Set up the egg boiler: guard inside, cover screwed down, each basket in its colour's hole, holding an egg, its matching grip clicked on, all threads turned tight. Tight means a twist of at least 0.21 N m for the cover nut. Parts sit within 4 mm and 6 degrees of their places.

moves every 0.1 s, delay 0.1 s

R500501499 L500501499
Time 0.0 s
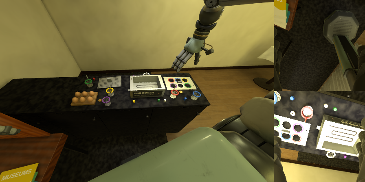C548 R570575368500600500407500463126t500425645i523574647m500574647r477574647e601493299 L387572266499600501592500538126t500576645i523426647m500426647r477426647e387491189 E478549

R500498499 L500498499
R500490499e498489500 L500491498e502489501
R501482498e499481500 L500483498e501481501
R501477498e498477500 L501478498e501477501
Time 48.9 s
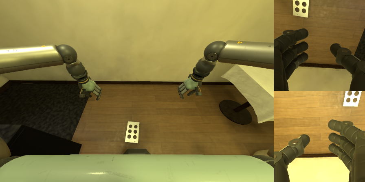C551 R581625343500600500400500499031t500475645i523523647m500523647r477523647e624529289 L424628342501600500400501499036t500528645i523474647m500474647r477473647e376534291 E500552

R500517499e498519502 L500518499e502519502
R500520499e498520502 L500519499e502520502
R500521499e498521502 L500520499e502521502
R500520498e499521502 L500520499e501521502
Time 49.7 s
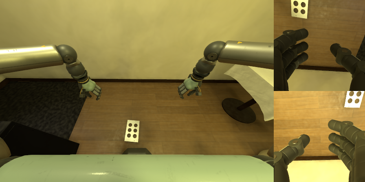C551 R581624344500600500400500499031t500475645i523523647m500523647r477523647e624529289 L424628342501600501400501499036t500528645i523474647m500474647r477473647e376534291 E500552

R500520499e498521502 L500521499e502522502
R500519499e499521502 L500520499e501521502
R500517499e499519502 L500517499e501519501
R500519499e498519502 L500518499e501519502
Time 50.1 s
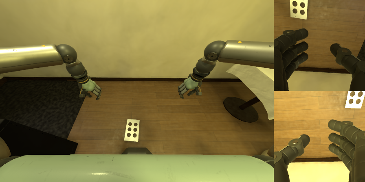C551 R581625343500600500400500499031t500475645i523523647m500523647r477523647e624529289 L424628342501600500400501499036t500528645i523474647m500474647r477473647e376534291 E500552

R499520499e498520502 L500519499e501520502
R500518499e498520502 L500519499e501520502
R500518499e499520502 L500519499e501520501
R500518499e499519502 L500518499e501519501
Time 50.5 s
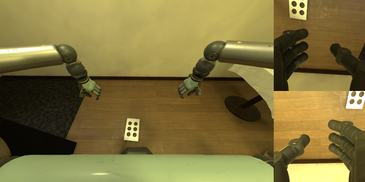C551 R581624344500600500400500499031t500475645i523523647m500523647r477523647e624529289 L424628342501600500400501499036t500528645i523474647m500474647r477473647e376534291 E500552

R500518499e499519502 L500518499e501519501
R500517499e498519502 L500517499e501519501
R500518499e498520502 L500518499e501519501
R500520499e499521502 L500520499e501521502
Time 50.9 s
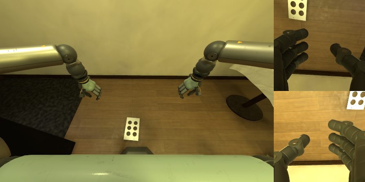C551 R581624344500600500400500499031t500475645i523523647m500523647r477523647e624529290 L424628342501600501400501499036t500528645i523474647m500474647r477473647e376534291 E500552

R500519499e499519502 L500519499e501519502
R500516499e498517502 L499516499e501517501
R500517499e498518501 L500516499e501518501
R500519499e498521501 L500519499e501521501
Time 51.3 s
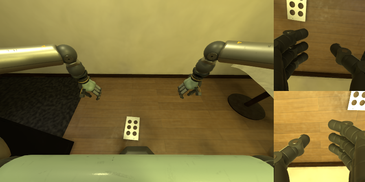C551 R581625344500600500400500499031t500475645i523523647m500523647r477523647e624529289 L424628342501600500400501499036t500528645i523474647m500474647r477473647e376534291 E500552

R500521499e499522502 L500522499e502522502
R500520499e499521502 L500520499e501521502
R500518499e499519502 L500518499e501519502
R500515499e499517501 L500516499e501517501
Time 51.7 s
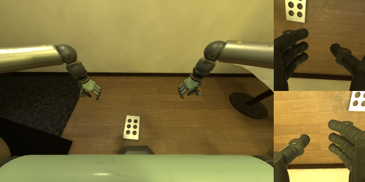C551 R581625344500600500400500499031t500475645i523523647m500523647r477523647e624529290 L424628342501600500400501499036t500528645i523474647m500474647r477473647e376534291 E500552

R500517499e498518501 L500517499e501518501
R500518499e498520502 L500518499e501520501
R500517499e499520501 L500517499e501520501
R500514499e499518501 L500513499e501518501
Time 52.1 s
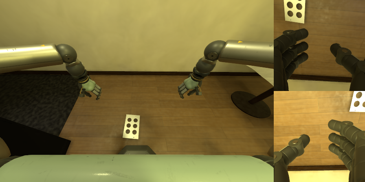C551 R581624344500600500400500499031t500475645i523523647m500523647r477523647e624529289 L424627342501600500400501499036t500528645i523474647m500474647r477473647e376533291 E500552

R500511499e499514501 L500510499e501514501
R499507499e498509502 L500508499e502509501
R499504499 L500505499e502505502
hold
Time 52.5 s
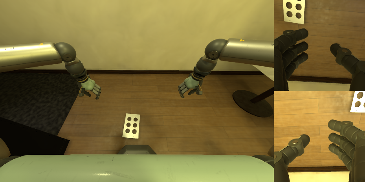C551 R581622344500600500400500499031t500475645i523523647m500523647r477523647e624527289 L424626342501600500400501499036t500528645i523474647m500474647r477473647e376532291 E500552

hold
hold
hold
R500501499 L500501500
R500503499e499504502 L500503500e501504502
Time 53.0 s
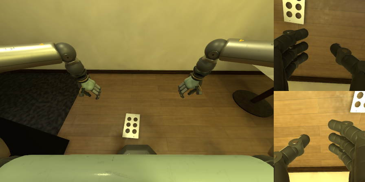C551 R581623344500600500400500499031t500475645i523523647m500523647r477523647e624527289 L424626342501600500400501499036t500528645i523474647m500474647r477473647e376532291 E500552

R500506499e499508501 L500506499e501508501
R500510500e499511501 L500510499e501511501
R500513500e499514502 L500512499e501514501
R500515499e499516502 L500515499e501516501
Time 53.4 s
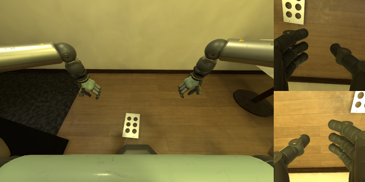C551 R581623344500600500400500499031t500475645i523523647m500523647r477523647e624527289 L424626342501600500400501499036t500528645i523474647m500474647r477473647e376532291 E500552

R500518499e499519501 L500519499e501519501
R500521499e499521502 L500521499e501521502
R500523499e499521503 L500523499e501521502
R500522499e499520502 L500522499e501520502
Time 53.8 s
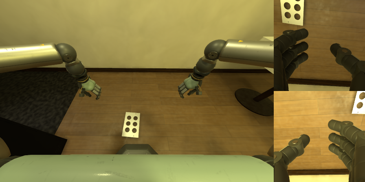C551 R581624344500600500400500499031t500475645i523523647m500523647r477523647e624528290 L424628342501600500400501499036t500528645i523474647m500474647r477473647e376533291 E500552

R500518499e499519501 L500518500e501519501
R500518499e499520501 L500518500e501520501
R500519499e499521501 L500519499e501521501
R500520500e499521502 L500520499e501521501
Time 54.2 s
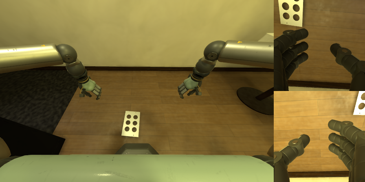C551 R581624344500600500400500499031t500475645i523523647m500523647r477523647e624528290 L424628342501600500400501499036t500528645i523474647m500474647r477473647e376532291 E500552

R500519499e499521502 L500520499e501521501
R500520499e499521501 L499520499e501521501
R500520499e499521501 L499520499e501521501
R500521500e499522502 L500521499e501522502
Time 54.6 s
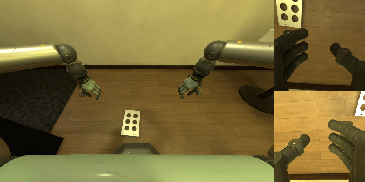C551 R581624344500600500400500499031t500475645i523523647m500523647r477523647e624528290 L424628342501600500400501499036t500528645i523474647m500474647r477473647e376532291 E500552

R500519500e499520502 L500519500e501521502
R500516499e499518501 L500516500e501518501
R500518499e499519501 L500518499e501519501
R500520499e499520501 L500520499e501520501
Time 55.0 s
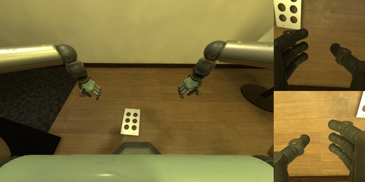C551 R581624344500600500400500499031t500475645i523523647m500523647r477523647e624528290 L424628342501600500400501499036t500528645i523474647m500474647r477473647e376533291 E500552

R500519499e499521501 L500520499e501521501
R500519499e499521501 L500519500e501521501
R500520499e499522502 L500520499e501522501
R500519500e499520502 L500519499e501520501
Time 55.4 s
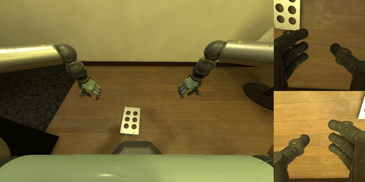C551 R581624344500600500400500499031t500475645i523523647m500523647r477523647e624528290 L424628342501600500400501499036t500528645i523474647m500474647r477473647e376533291 E500552

R500519500e499520502 L500519499e501520501
R500519500e499520501 L500519500e501520501
R500520499e499521501 L500520500e501522501
R500522499e499522501 L500521499e501522501
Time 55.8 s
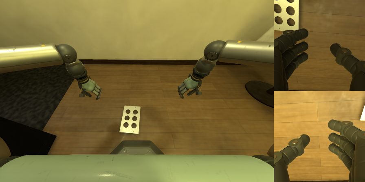C551 R581624344500600500400500499031t500475645i523523647m500523647r477523647e624528290 L424628342501600500400501499036t500528645i523474647m500474647r477473647e376532291 E500552

R500522499e499523502 L500522499e501523501
R500520500e499522501 L500520500e501522501
R500521500e499522501 L500521500e501522501
R500522499e499523501 L500522499e501523501
